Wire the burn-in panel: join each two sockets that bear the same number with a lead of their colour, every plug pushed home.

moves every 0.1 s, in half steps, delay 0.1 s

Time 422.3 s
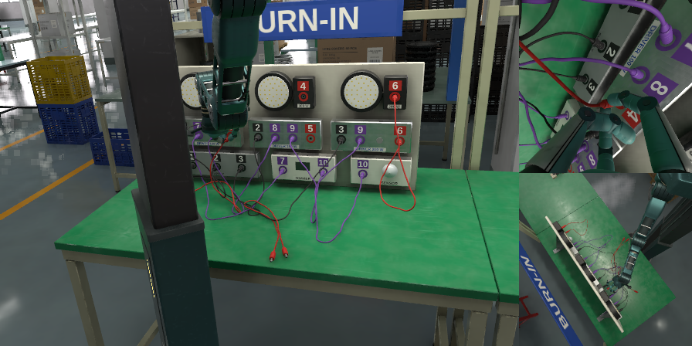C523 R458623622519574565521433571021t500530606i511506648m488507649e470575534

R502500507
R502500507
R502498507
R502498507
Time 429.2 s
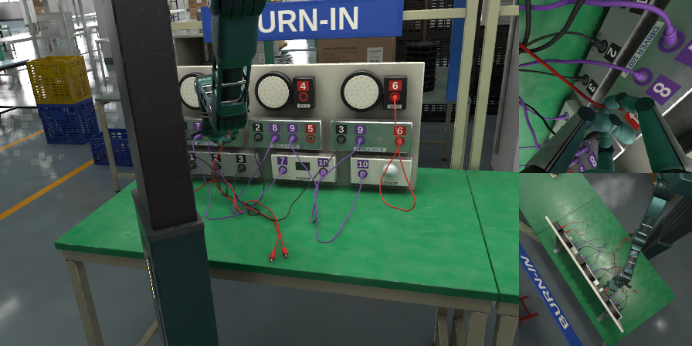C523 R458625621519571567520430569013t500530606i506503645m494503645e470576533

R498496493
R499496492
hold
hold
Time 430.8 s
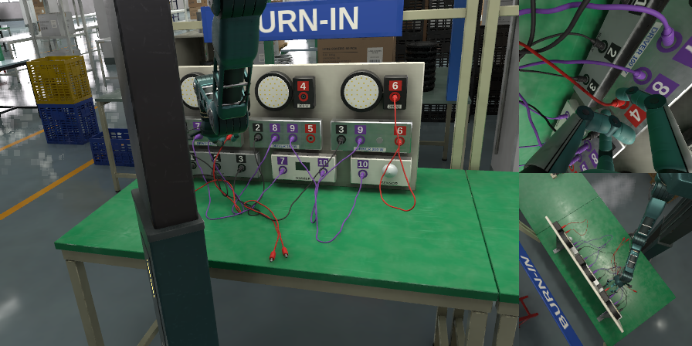C523 R458624620520571568520429568038t500530606i523513653m478513653e470577530

R480456433500502500500
R479464411500506500500
R486484399502524501500
R497502395500542503500
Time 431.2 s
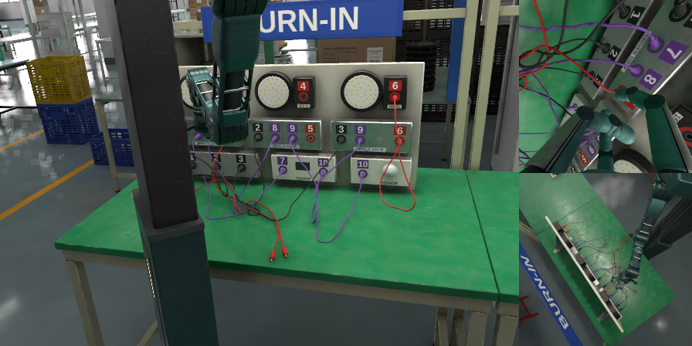C523 R454616607521571568521429567037t500530606i522513653m478513653e470582521

R506516403502556504500
R514520412502562504500
R519522418502564504500
R521522419502564504500
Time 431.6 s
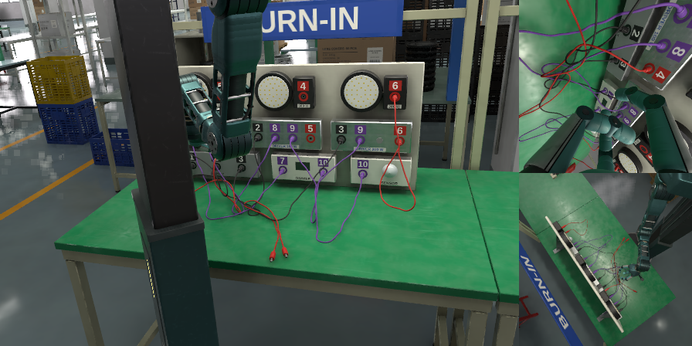C523 R456619584545571555549429551038t500530606i522513653m478513653e472587507

R521522419505564504500
R520522421506564502500
R523522421503564503500
R526522423503564503500
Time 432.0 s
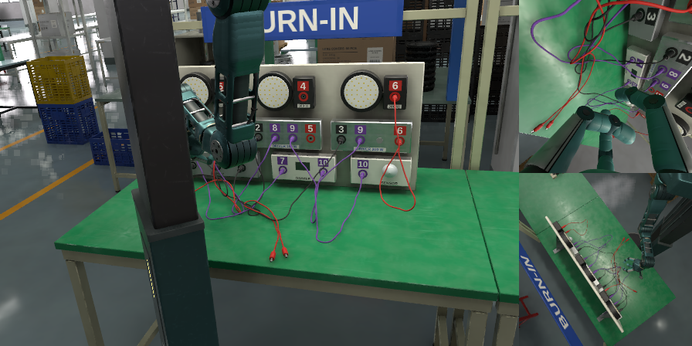C523 R461623566564570531568429521038t500530606i522513653m478513653e475588500

R528524430503564500500
R533526434500564500500
R536526439500566500500
R542528444499566502500
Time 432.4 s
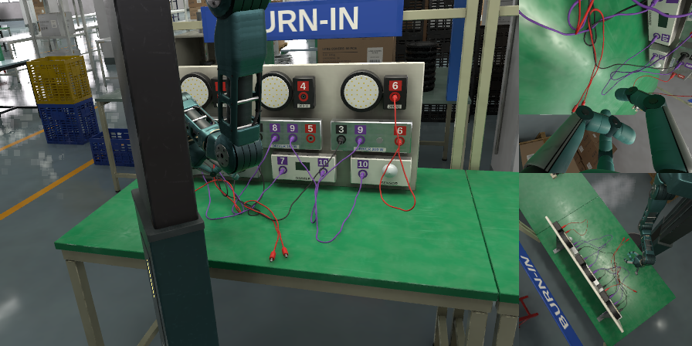C523 R468628550571571500570430487037t500530606i522513653m478513653e478589496

R547528451497564500500
R550530453496562502500
R551530456496562502500
R553530456496564502500
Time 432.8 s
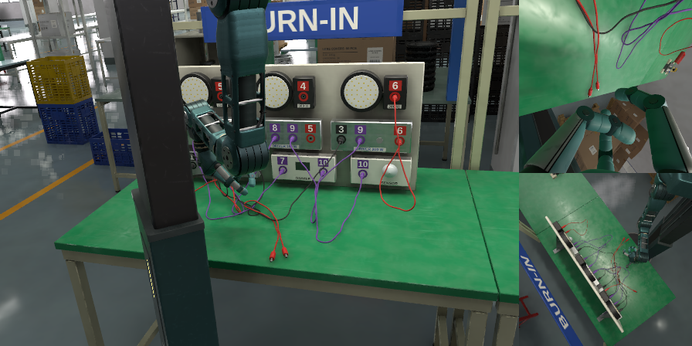C523 R478635539562571466557430458038t500530606i522513653m478513653e482589492

R555530457497562503500
R556530455496562505500
R558530454497562503500
R558532454497560503500
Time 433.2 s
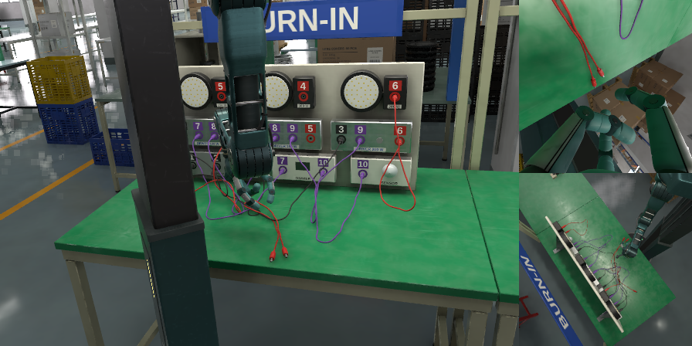C523 R489641528537571440534429438037t500530606i522513653m478513653e484589486

R553538456497556503500
R547544461500550503500
R533546472502536501500
R518546484500520500500
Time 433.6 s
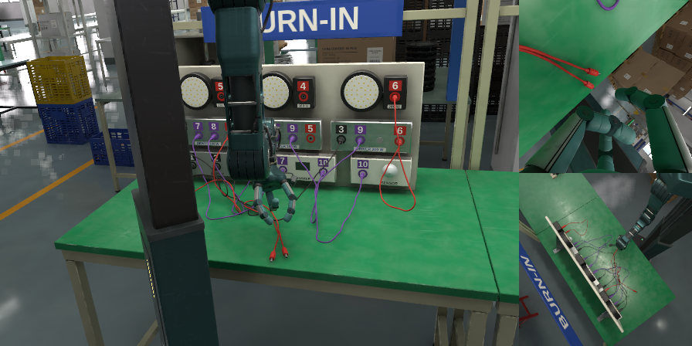C523 R498648520511571430511429430038t500530606i522513653m478513653e483589483

R509536495
R503522500
hold
R500502500
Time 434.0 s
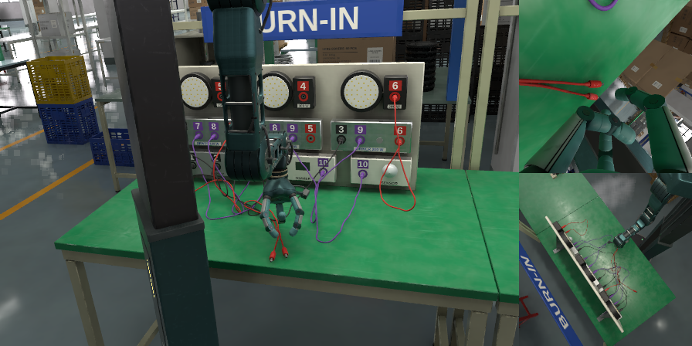C523 R500656518504570429505429430037t500530606i522513653m478513653e483589484

hold
hold
hold
hold
R498514499500498500500
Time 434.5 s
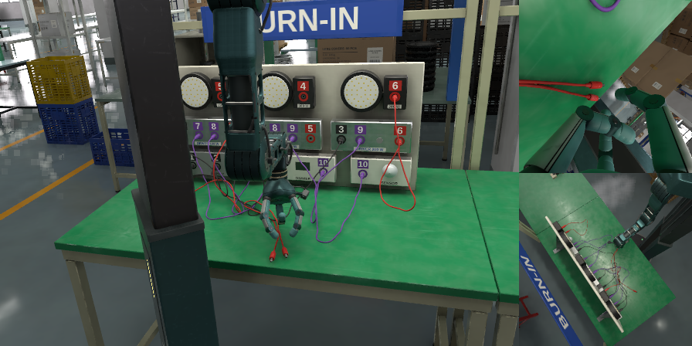C523 R500656518505571429505429430037t500530606i522513653m478513653e483589484

R498528499500494500500
R498538499500492500500
R498540499500494500500
R498536499500496500500
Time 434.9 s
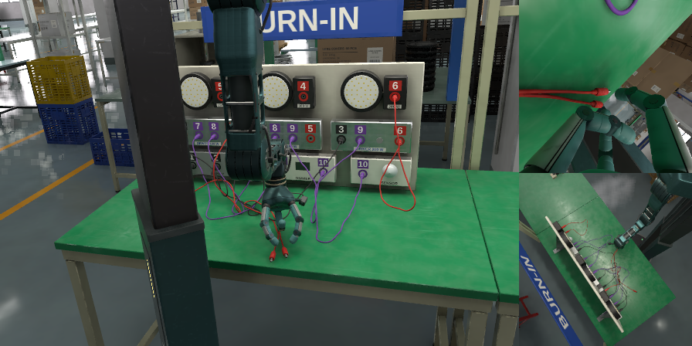C523 R500663517508570429508429430038t500530606i522513653m478513653e483589485

R500528500
R500518500
R500512500
hold
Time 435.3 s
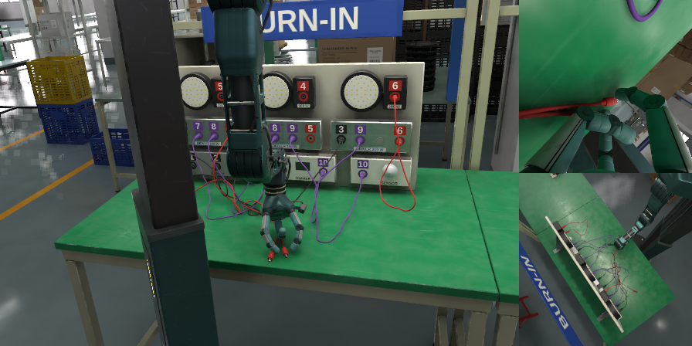C523 R500668517509570429509429430037t500530606i522513653m478513653e483589486

hold
hold
Ri489493501m512493501
Ri478487488m522487488
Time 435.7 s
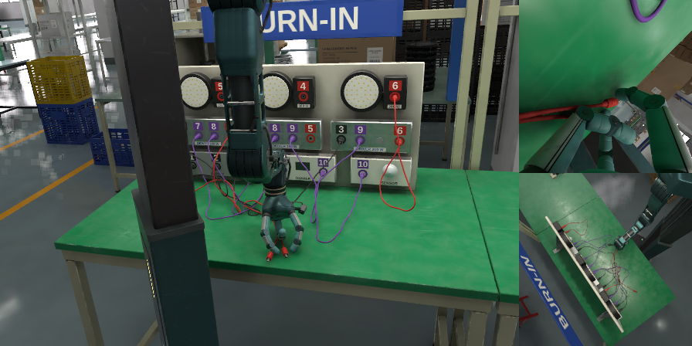C523 R500668517509570429509429430035t500530606i521512653m480512653e483589486

Ri477487487m523487487
Ri478487486m522487486
Ri479488485m521488485
hold
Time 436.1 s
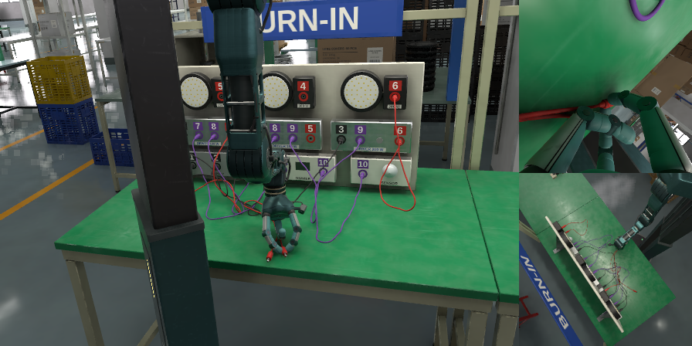C523 R500668517509570429509429430021t500530606i511506649m488507650e483589486

Ri479488484
hold
hold
R500490500
R500474500
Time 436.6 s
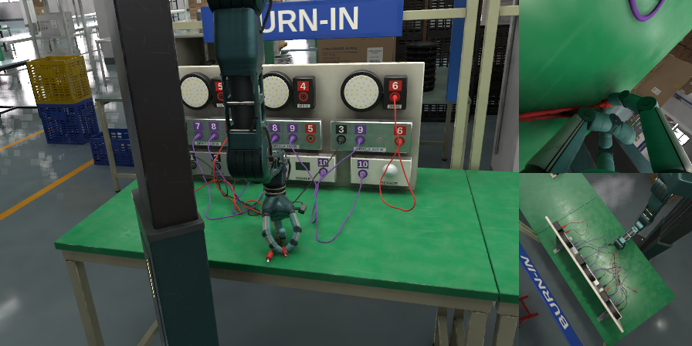C523 R500668517509570429509429430021t500530606i511506649m488507650e483589486

R500452500
R500438500
R500456500
hold
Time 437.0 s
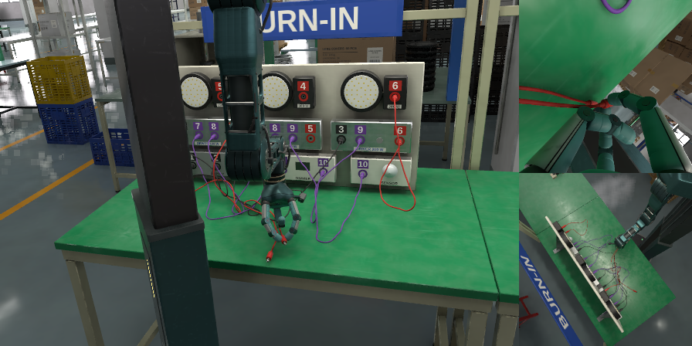C523 R500657517509571430509429430021t500530606i511506649m488507650e483589483

hold
hold
hold
hold
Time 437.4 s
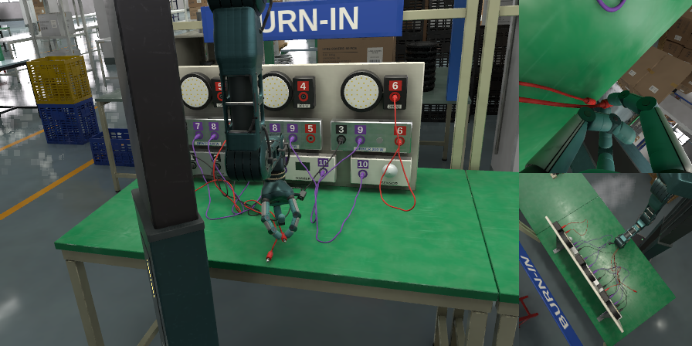C523 R500657517509570429509429430021t500530606i511506649m488507650e483589483

R508486506501484498500
R514472514501468498500
R522458520503454497500
R528450523501446496500
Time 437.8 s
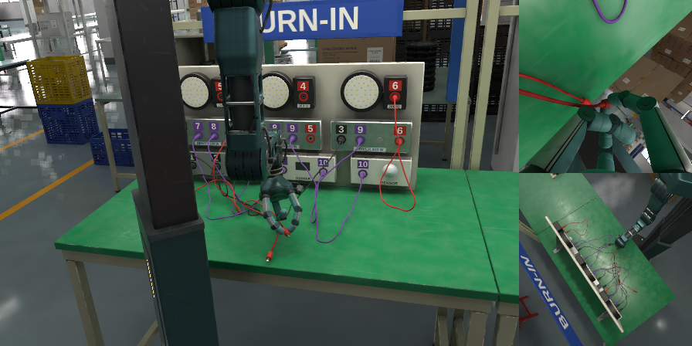C523 R503652520524571434522430432021t500530606i511506649m488507650e483589482

R530448524501442496500
R531448522501440496500
R532446521503440497500
R532446521503440497500
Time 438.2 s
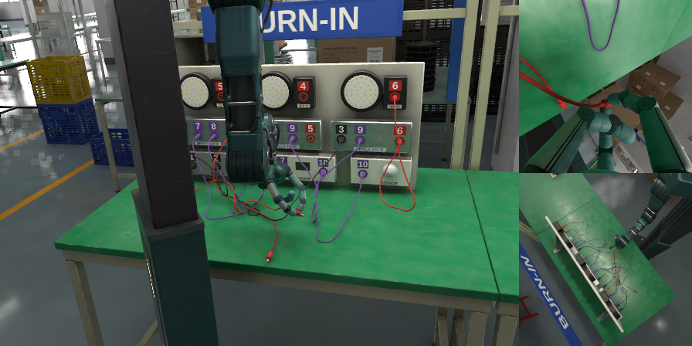C523 R510640526551571452547430446021t500530606i511506649m488507650e483589478

R532448521503440497500
R534448522504440498500
R533452526504440498500
R529456531503440497500
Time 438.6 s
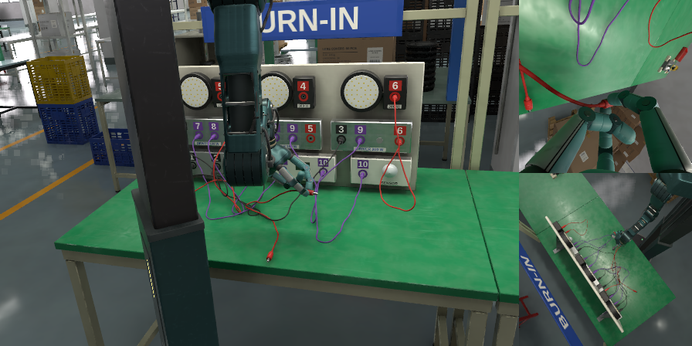C523 R518629531567571481565430469021t500530606i511506649m488507650e482588473

R524462537501440498500
R521468545500440500500
R515476555498440499500
R510482564498440499500
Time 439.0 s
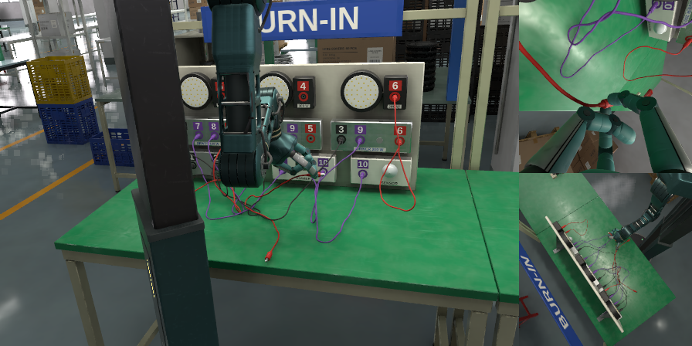C523 R522623540570571508572430495021t500530606i511506649m488507650e480588472

R505488571497440497500
R504494575495440496500
R503496577494440498500
R502494578496440499500
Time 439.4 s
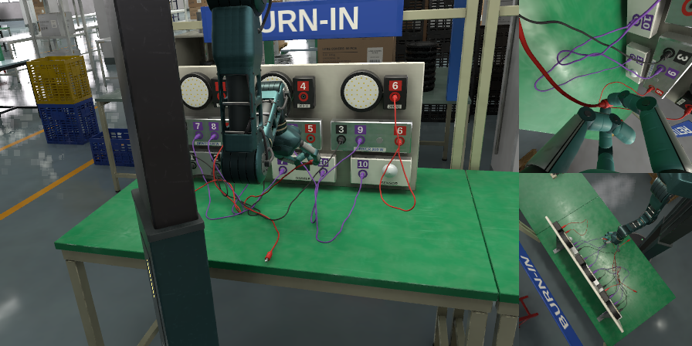C523 R523621558559571538564430532021t500530606i511506649m488507650e482589482

R503494579497440497500
R503494579498440496500
R505494583498438496500
R506494585497440497500
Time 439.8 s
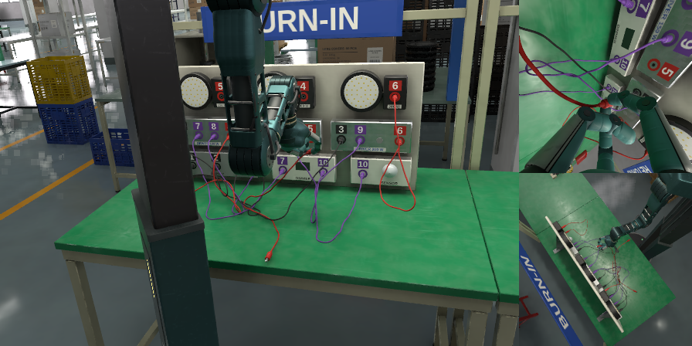C523 R523619576539571559542429557021t500530606i511506649m488507650e486589494

R509494584498450496500
R512496581500460497500
R512498568500474497500
R512498553498488499500
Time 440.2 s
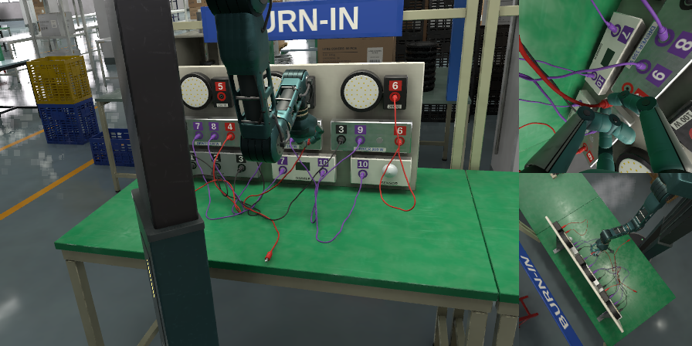C523 R525619593521571567522429567021t500530606i511506649m488507650e492587508

R508498535500496500500
R505498519
R502500507
hold
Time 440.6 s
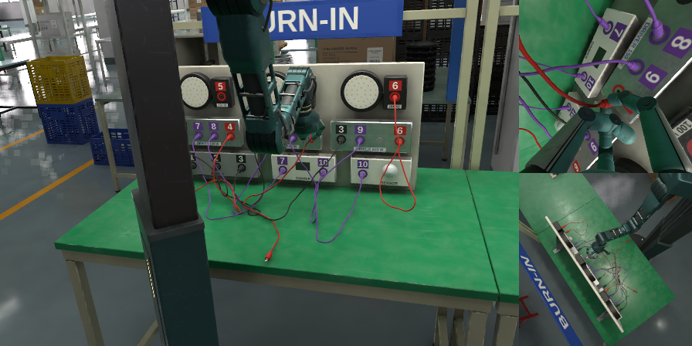C523 R526619598520571568520429568021t500530606i511506649m488507650e494585513

hold
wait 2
R498508506497502500500
R497514513497504500500
R496516515497504500500
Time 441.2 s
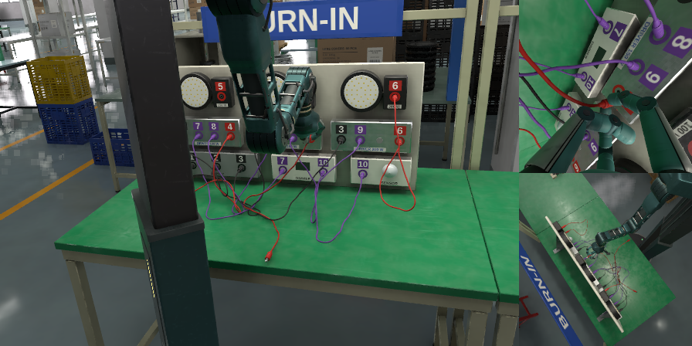C523 R526620599520572567521430568021t500530606i511506649m488507650e494585514

R496516512497504500500
R495512509499504502500
R498506506499502502500
R501504506
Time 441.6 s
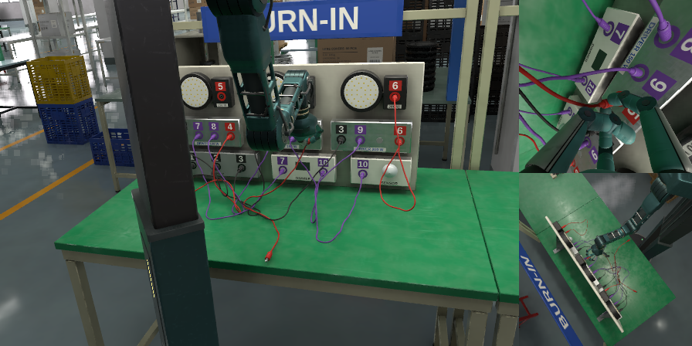C523 R525623601522573565524431569021t500530606i511506649m488507650e494584516

R502502504
R502500504
R502500507
R504500508
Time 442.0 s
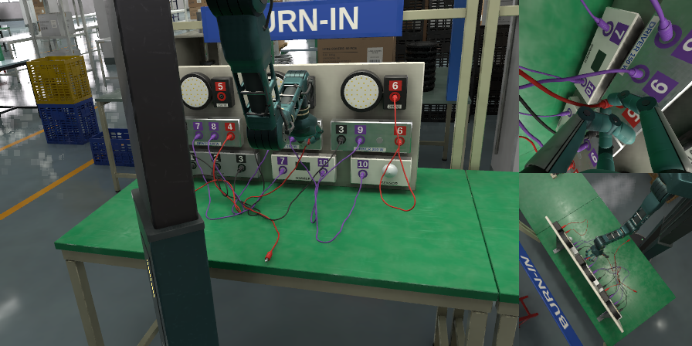C523 R525623602522573565524432569021t500530606i511506649m488507650e494584517

R502498510
R502498507
R502500507
hold
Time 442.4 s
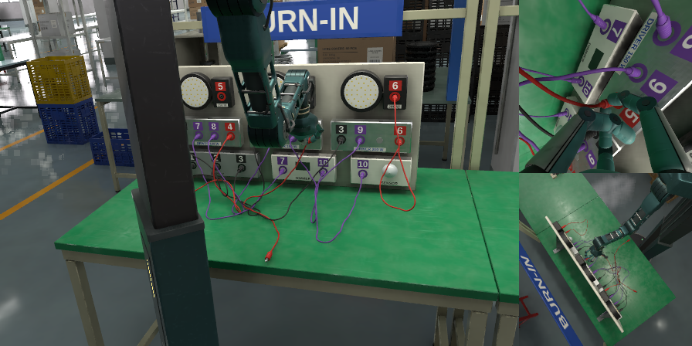C523 R526623604522573565524432569021t500530606i511506649m488507650e495583519

R502500504
R502500504
hold
hold
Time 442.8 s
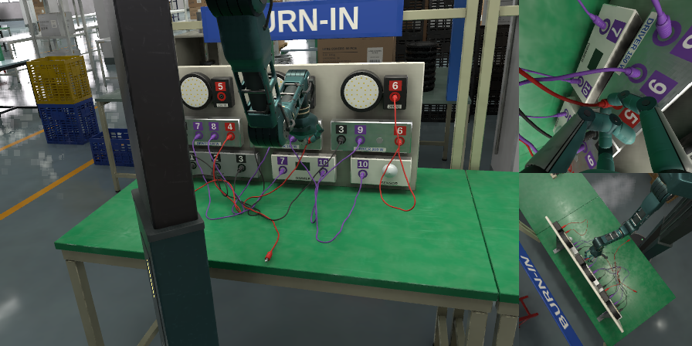C523 R526623604522573565524432569021t500530606i511506649m488507650e495583519

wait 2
R503500505
hold
R504500508
hold
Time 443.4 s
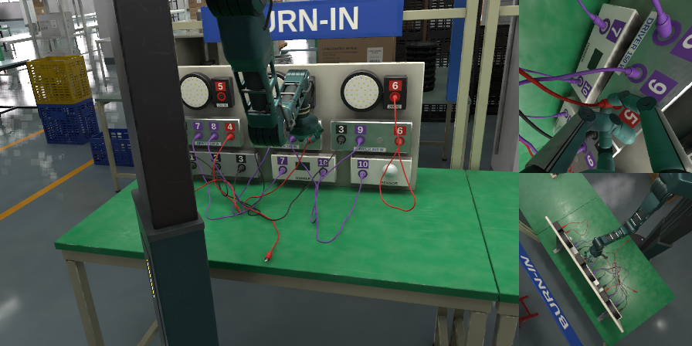C523 R526623605522573565524432569021t500530606i511506649m488507650e495583519

hold
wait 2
R504500508500500500500
R504498508499498502500
R506498512
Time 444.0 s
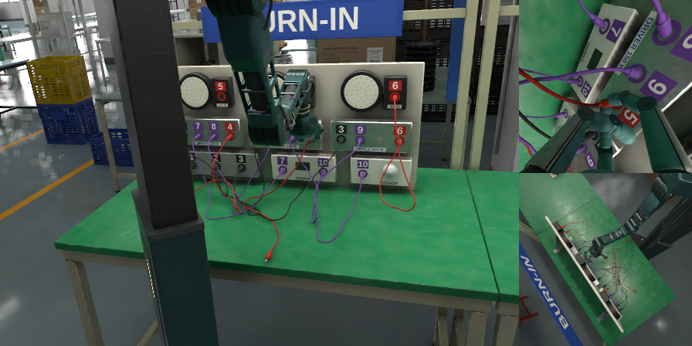C523 R526623605521573564524432570021t500530606i511506649m488507650e496583520

R506500515
R506500515
R504500514501500498500
R502500510
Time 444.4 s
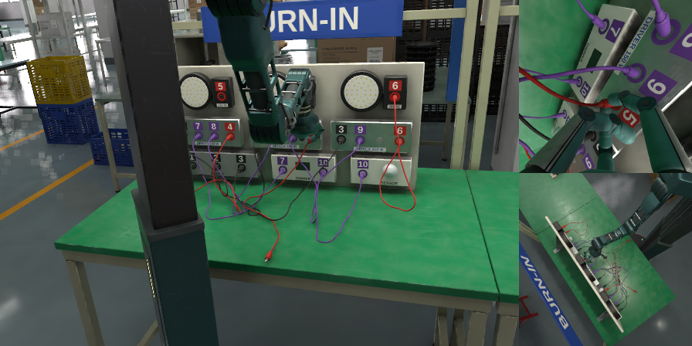C523 R526623606520574564523433570021t500530606i511506649m488507650e496582521

R503500505
R502502501
hold
R500500500
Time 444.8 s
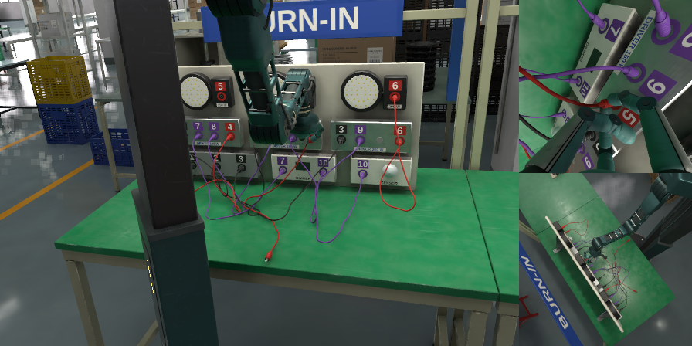C523 R526623606521574565523432570021t500530606i511506649m488507650e496582520

hold
hold
hold
Ri496498495m503498496
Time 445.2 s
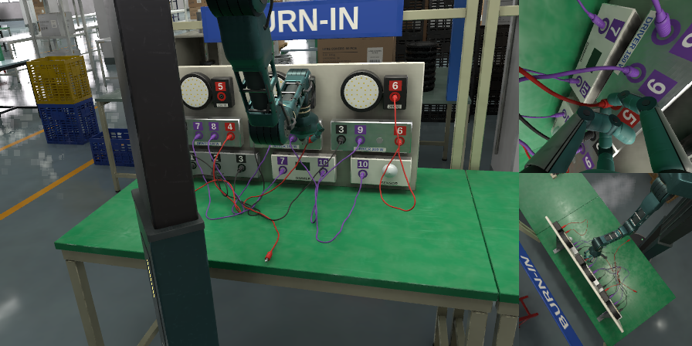C523 R526623606521573565523432570021t500530606i511506649m488507650e496582520

Ri511506498m489506498
hold
Ri511506497m489506497
Ri509505502m492504502
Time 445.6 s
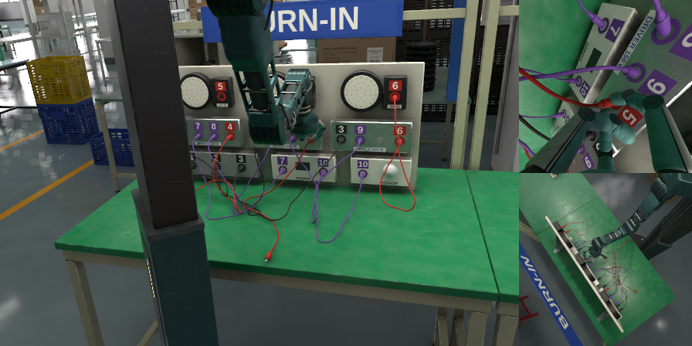C523 R526623606521573565523432570031t500530606i517510647m482511647e496582520

Ri503502505m498501505
Ri499499505m502499505
Ri497499504m503498503
hold
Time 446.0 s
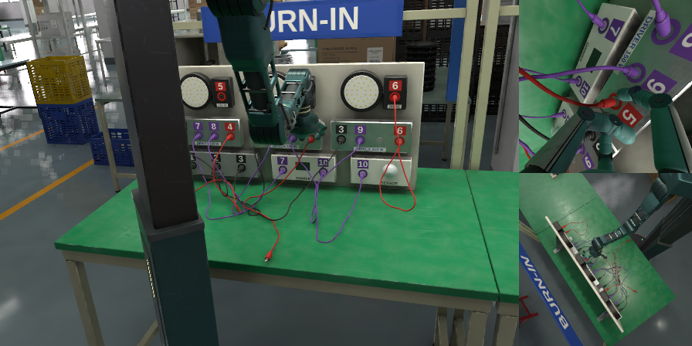C523 R526623606521573565523432570041t500530606i524514651m476514651e496582520

hold
hold
R498502490
R497504482503498500500
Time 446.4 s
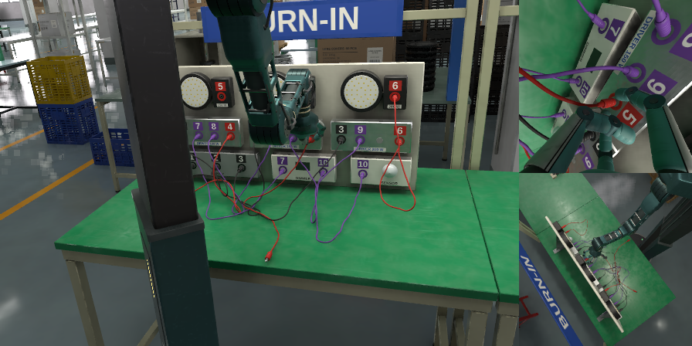C523 R526623606521573565523432570038t500530606i522513653m478513652e496582520

R496504476
R495502478504498498500
R495504478504496498500
R493504479
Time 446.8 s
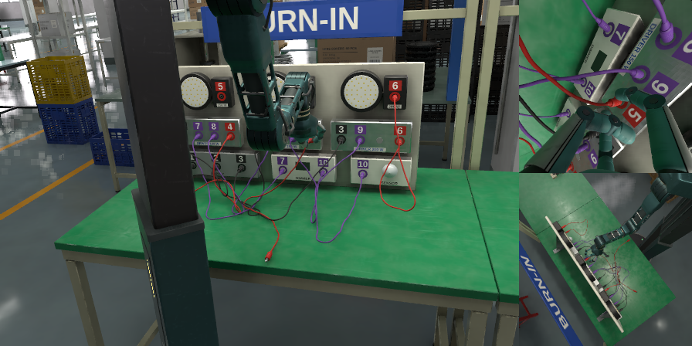C523 R525624601520572567521430569038t500530606i522513653m478513652e494584515

R497502488503498500500
hold
R500500500
hold
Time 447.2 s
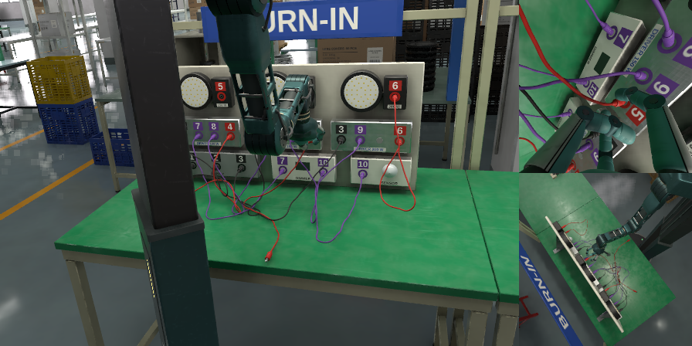C523 R524624599519571568520429568038t500530606i522513653m478513652e493586512

hold
Ri492495500m509495500
Ri481489492m520489491
Ri478488489m521488489
Ri479488487m520488487
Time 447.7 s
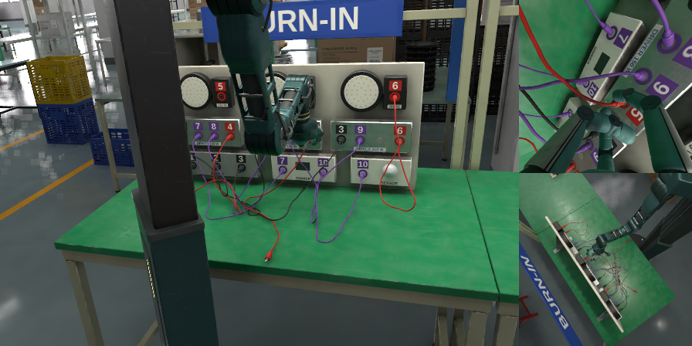C523 R524624599519571568520429568026t500530606i515508651m486508651e493586512

Ri484491489m515491490
Ri485491490
hold
hold
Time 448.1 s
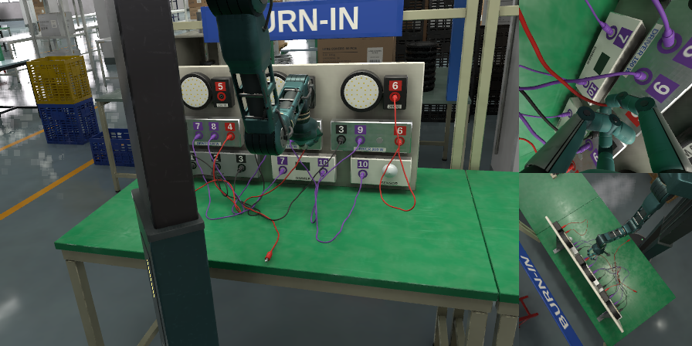C523 R524624599519571568520429568015t500530606i508505648m493504647e493586512

hold
R500500503
R501500506
R503500512
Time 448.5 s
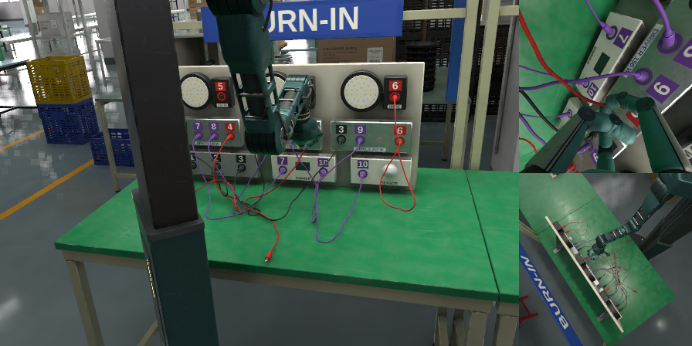C523 R524624599519571568520430568015t500530606i508504648m493504647e493586512

R507500521
R510498526i481489486
R511498532i480489484m519489486
R511498534m519489485
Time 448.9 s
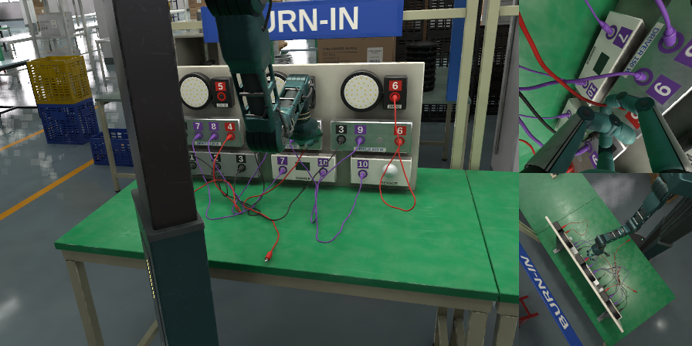C523 R525625601519571567521430568014t500530606i507504647m494504646e494585515

R511498537
hold
hold
hold
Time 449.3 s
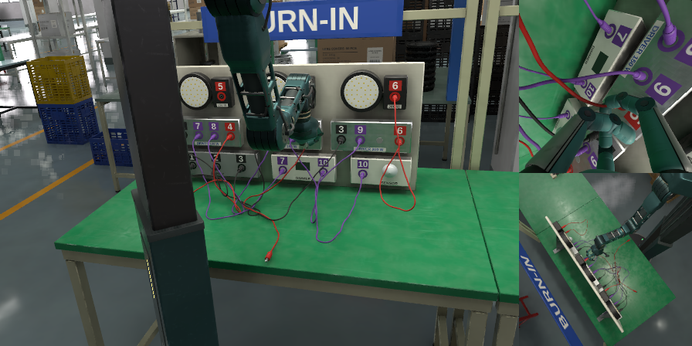C523 R525625601519572567521430569013t500530606i507504646m494504645e495584516

hold
R505498519
R502498507
R498498499
R496496492
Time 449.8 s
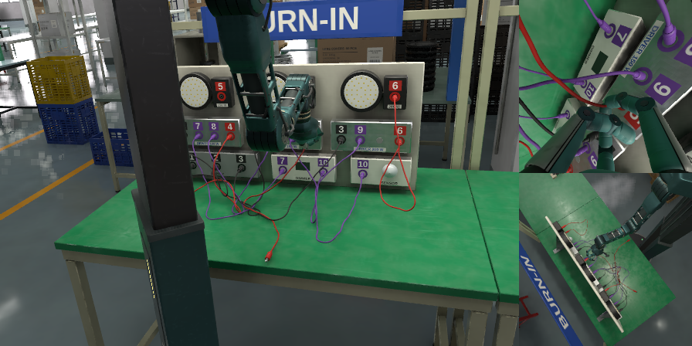C523 R525625601519571568520430568013t500530606i507504646m494503645e494585514

R496498492
R498498493
hold
hold
